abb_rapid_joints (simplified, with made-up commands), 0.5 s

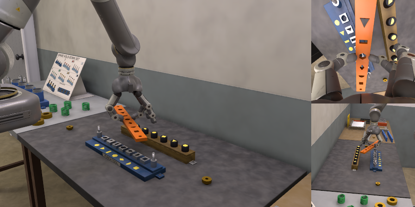R joints 27 28 21 123 -28 37 23, 496 -68 998, -1 0 -100, 90 -43 0, 30, tips 0 -29 160, 30 94 176, 0 25 162, -30 94 176. Torso joints 880. Camera -182 -915 1382, 67 69 -29, 71 -70 0
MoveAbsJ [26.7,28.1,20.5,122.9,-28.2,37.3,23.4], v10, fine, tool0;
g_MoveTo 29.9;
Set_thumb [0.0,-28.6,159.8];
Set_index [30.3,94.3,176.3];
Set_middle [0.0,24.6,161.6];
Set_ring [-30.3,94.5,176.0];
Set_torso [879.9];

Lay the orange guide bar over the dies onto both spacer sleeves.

MoveAbsJ [31.7,30.0,23.6,127.9,-34.7,31.5,9.6], v100, fine, tool0;
g_MoveTo 15.0;
Set_thumb [0.0,-8.7,148.0];
Set_index [30.3,94.0,176.5];
Set_middle [0.0,-6.0,142.3];
Set_ring [-30.3,94.1,176.2];
